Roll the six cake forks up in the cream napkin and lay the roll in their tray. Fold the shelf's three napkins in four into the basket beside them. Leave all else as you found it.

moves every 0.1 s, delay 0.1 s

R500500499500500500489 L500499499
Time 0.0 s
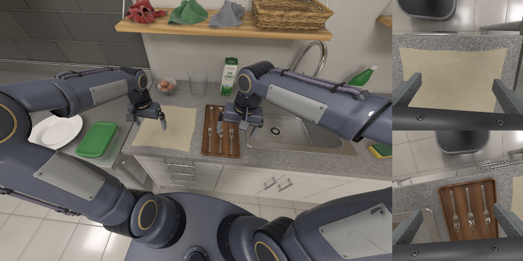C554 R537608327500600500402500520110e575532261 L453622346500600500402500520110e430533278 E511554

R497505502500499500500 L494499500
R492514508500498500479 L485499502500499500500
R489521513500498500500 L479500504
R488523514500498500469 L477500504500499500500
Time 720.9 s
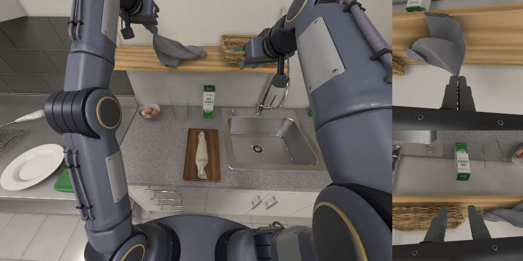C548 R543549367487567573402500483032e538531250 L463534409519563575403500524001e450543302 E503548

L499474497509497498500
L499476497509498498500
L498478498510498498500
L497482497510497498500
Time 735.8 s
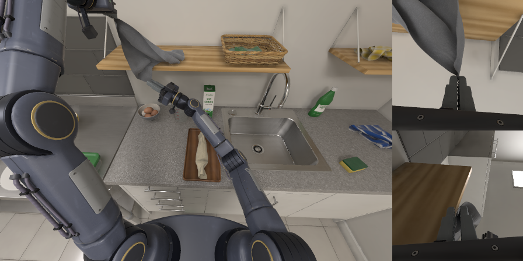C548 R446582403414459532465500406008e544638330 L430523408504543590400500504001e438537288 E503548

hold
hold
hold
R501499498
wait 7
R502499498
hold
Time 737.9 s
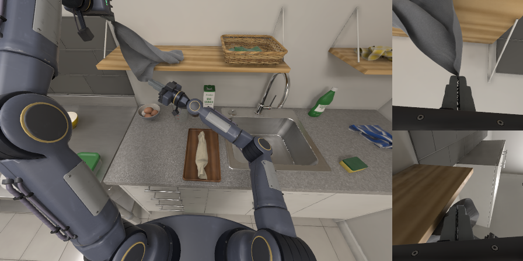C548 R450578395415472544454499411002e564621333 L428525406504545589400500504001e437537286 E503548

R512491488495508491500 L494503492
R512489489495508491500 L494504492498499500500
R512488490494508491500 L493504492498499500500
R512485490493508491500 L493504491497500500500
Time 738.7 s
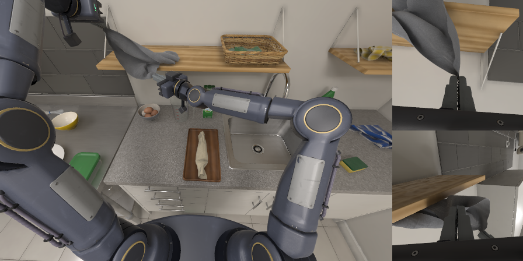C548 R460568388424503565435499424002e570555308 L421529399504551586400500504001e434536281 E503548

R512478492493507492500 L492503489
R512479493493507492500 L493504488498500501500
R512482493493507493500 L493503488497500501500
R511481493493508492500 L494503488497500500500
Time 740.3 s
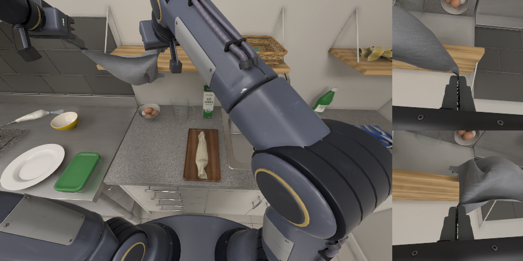C548 R473539373466558574409499459002e532534267 L410537376503564577400500504001e426534264 E503548

hold
hold
hold
hold
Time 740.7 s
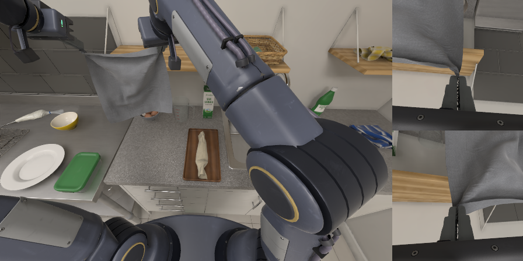C548 R473538373467559574409500459002e530534268 L410537375503564577400500504001e426534262 E503548

hold
hold
hold
hold
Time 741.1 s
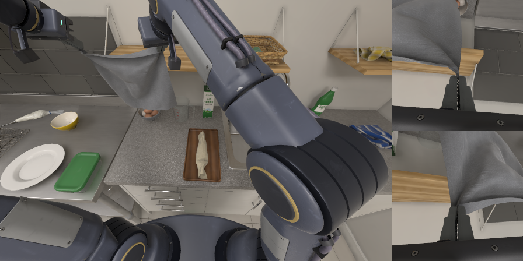C548 R473538373467559574409500459002e531534268 L410537375503564577400500504001e426534262 E503548

hold
hold
hold
hold
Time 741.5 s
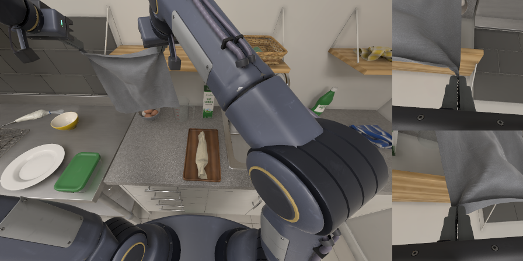C548 R473538373467559574409500459002e531534268 L410537375503564577400500504001e426534262 E503548

hold
hold
hold
hold
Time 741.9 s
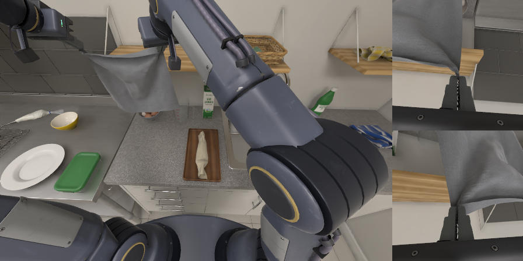C548 R473538373467559574409500459002e531534268 L410537375503564577400500504001e426534262 E503548

hold
hold
hold
hold
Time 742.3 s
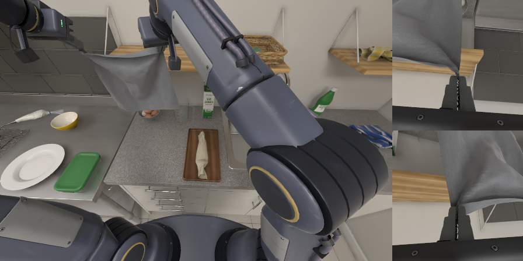C548 R473538373467559574409500459002e531534268 L410537375503564577400500504001e426534262 E503548

hold
hold
hold
hold
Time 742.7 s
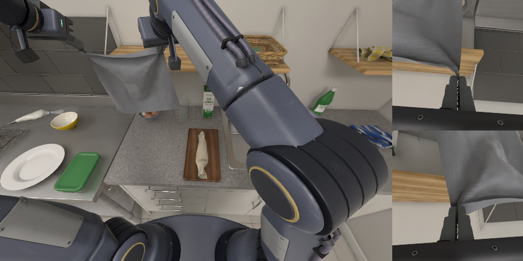C548 R473538373467559574409500459002e531534268 L410537375503564577400500504001e426534262 E503548

hold
hold
hold
hold
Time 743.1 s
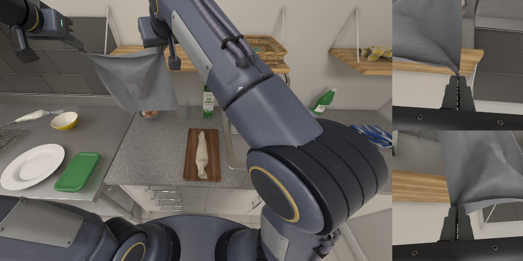C548 R473538373467559574409500459002e531534268 L410537375503564577400500504001e426534262 E503548

hold
hold
hold
hold
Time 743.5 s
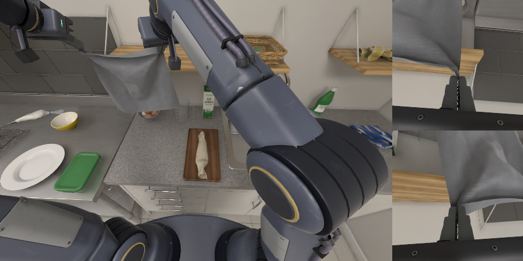C548 R473538373467559574409500459002e531534268 L410537375503564577400500504001e426534262 E503548

hold
hold
hold
hold
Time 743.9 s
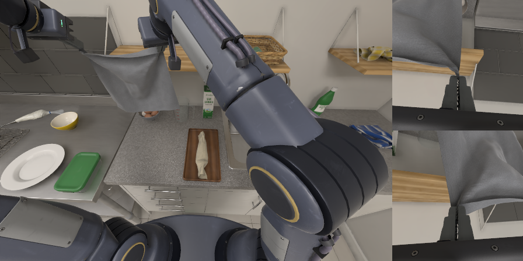C548 R473538373467559574409500459002e531534268 L410537375503564577400500504001e426534262 E503548

hold
hold
hold
hold
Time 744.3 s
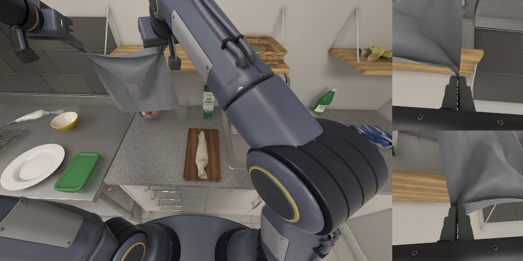C548 R473538373467559574409500459002e531534268 L410537375503564577400500504001e426534262 E503548

hold
hold
hold
R503499499 L503498499 B500501500
R504499499 L504498499 B499502500
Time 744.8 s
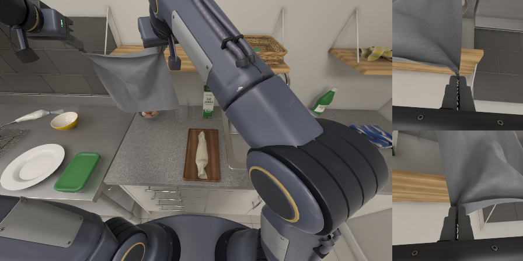C548 R473538373467559574409500459002e531534268 L410537375503564577400500504001e426534262 E503548

R505499499 L505499499 B499504500
R506499499 L506499499 B499505500
R507499500 L507499499 B499507500
R509500501 L509499501 B498508500
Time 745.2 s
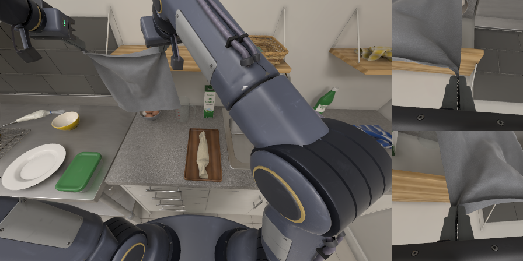C548 R475538373467559574409500459002e532534268 L412537376503564577400500504001e426534262 E503548

R510500500 L510499500 B498509500
R511499500 L511499500 B497509500
R513498500 L513499500 B497510500
R514499501 L514499501 B497512500
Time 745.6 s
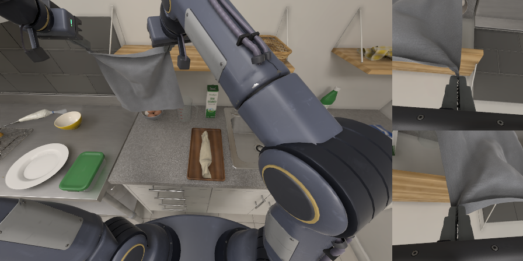C548 R479538374467559574409500459002e534533268 L416537376503564577400500504001e426534262 E503548

R514500501 L514498501 B497513500
R514500502 L514499502 B497513500
R515499501 L515499501 B497514500
R517499501 L518499501 B497515500
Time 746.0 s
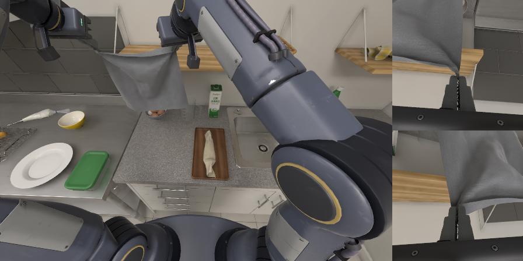C548 R484538375467559574409500459002e538533268 L421537378503564577400500504001e427534263 E503548

R516499501 L516499502 B496515500
R518499501 L517499502 B496516501
R518499501 L517499501 B496516501
R518499502 L518499501 B496517500
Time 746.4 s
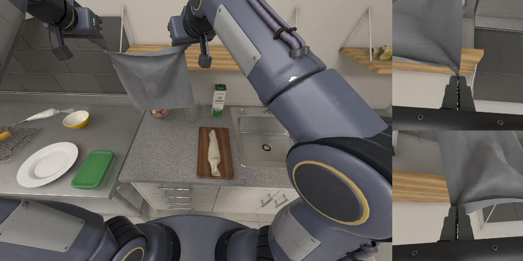C548 R491538376467559574409500459002e542532267 L428537379503564577400500504001e428534264 E503548

R518499502 L518499502 B496517500
R518499502 L518499502 B496517500
R518499502 L518499502 B496517500
R517500501 L518499502 B496516500
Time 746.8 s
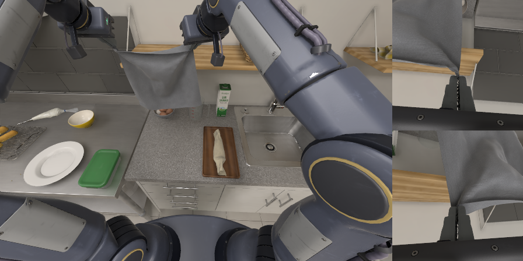C548 R498538378467559574409500459002e546531267 L435537380503564577400500504001e429533265 E503548

R518499501 L518499502 B496516500
R518499502 L518499501 B496517500
R517499502 L517499501 B496516500
R516500502 L515500502 B496515500
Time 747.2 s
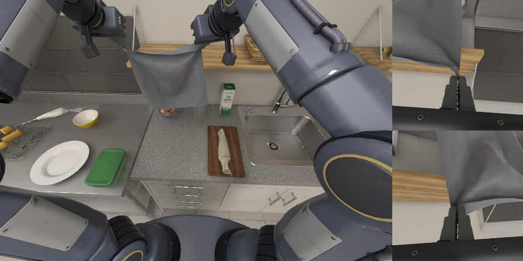C548 R505538379467559574409500459002e550531267 L443537382503564577400500504001e431533267 E503548

R516499501 L516499502 B496515500
R515499501 L516499501 B496514500
R514499501 L514499500 B497513500
R514499501 L513499501 B497513500
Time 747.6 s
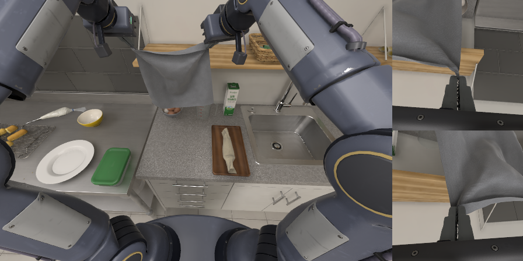C548 R512538381467559574409500459002e553531267 L449537383503564577400500504001e433533269 E503548

R513499501 L513499501 B497512500
R511499501 L511499501 B497511500
R510499499 L510499500 B498509501
R509499500 L509499500 B498508500
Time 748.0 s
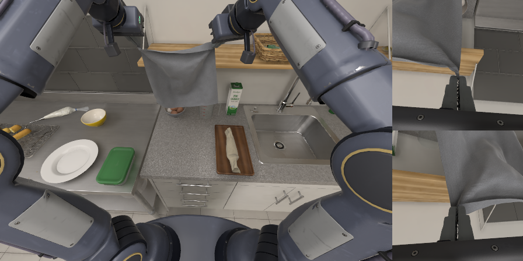C548 R517538381467559574409500459002e555531267 L454537384503564577400500504001e435533270 E503548

R508500501 L508499500 B498507500
R507499500 L507499500 B498507500
R505499499 L505499499 B499505500
R504499499 L504499499 B499504500
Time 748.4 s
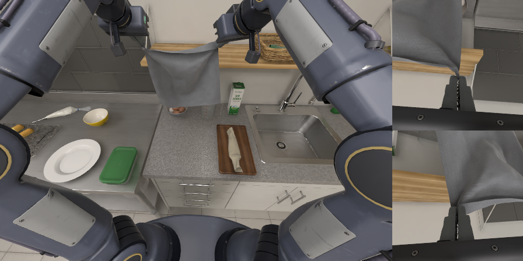C548 R519538382467559574409500459002e556531267 L456537384503564577400500504001e436533271 E503548

L503499499
R502499499
L501499498
hold
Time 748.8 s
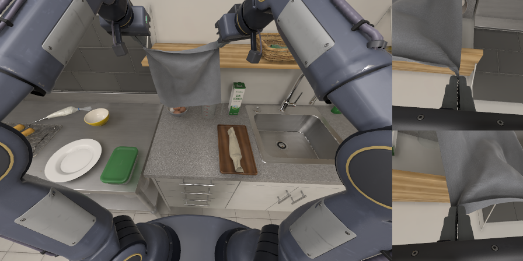C548 R520538382467559574409500459002e556531267 L457537384503564577400500504001e436532271 E503548

hold
hold
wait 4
R499509489497502499500 L499509489498501500500
R498518480495505498500 L497520480496502500500
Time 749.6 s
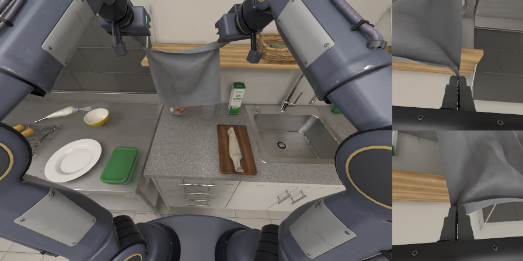C548 R520538382467559574409500460002e556531267 L457537384503564576400500504001e436532271 E503548

R496522475494506498500 L496524476496502500500
R497523476493506497500 L496525477496502501500
R498525478493507497500 L497526479495503501500
R499525479493507498500 L497526480495503500500
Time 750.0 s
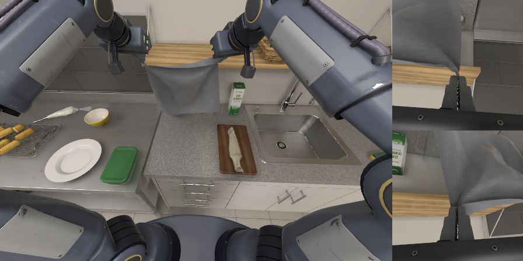C548 R519548373476567570405500468002e558530261 L456548375505569572400499507001e429533264 E503548

R499526479493506498500 L497527480495502500500
R499526480493505498500 L498527480495502500500
R499527481494505498500 L499528480494502501500
R499528481494505498500 L498529481494501501500
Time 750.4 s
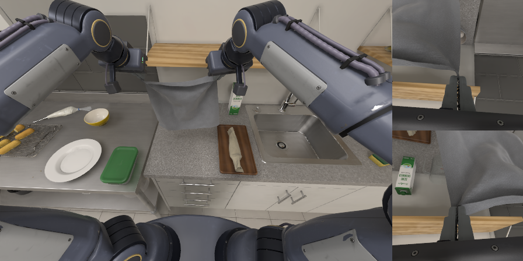C548 R518559365483574565403500476002e560530257 L455560367508574567401500511001e424534258 E503548

R499529481494504499500 L498529482494501501500
R499529482494504499500 L498529482494501501500
R499529483494504499500 L499530483494501501500
R499530484495504499500 L499530483494501501500
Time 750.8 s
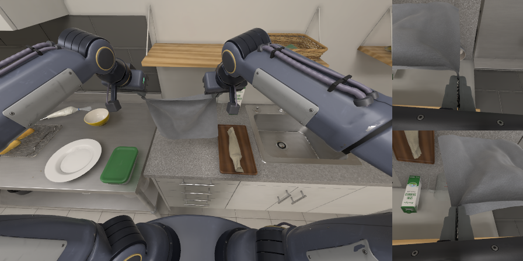C548 R517572357489580559402500482002e561530254 L454573360507580560401500513001e420536254 E503548

R499531484495503499500e497500496 L498530484494501500500
R499532484494503499500 L498532484495501500500
R499534484494504499500 L498533485495501501500
R500531487495504499500 L499530487495500501500
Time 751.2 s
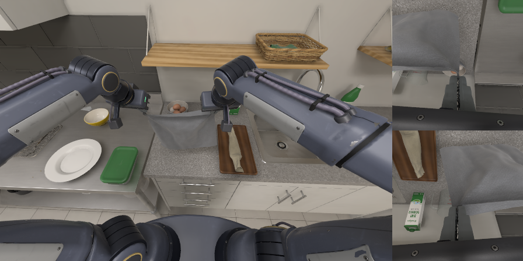C548 R517586351493584553401500487002e560530253 L453586354508584553401500514001e418537251 E503548

R500520491497502500500 L500519491496500501500
L500506496
hold
R501499499 L501499499
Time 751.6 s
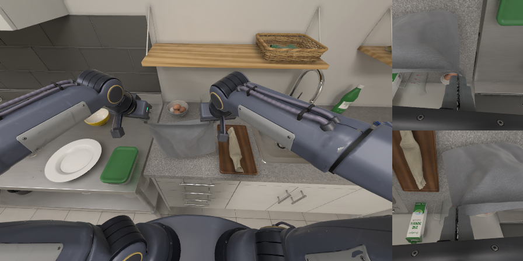C548 R517593349495586550401500490002e559530253 L452593351507587550401500515001e418537250 E503548

hold
hold
R500499499
hold
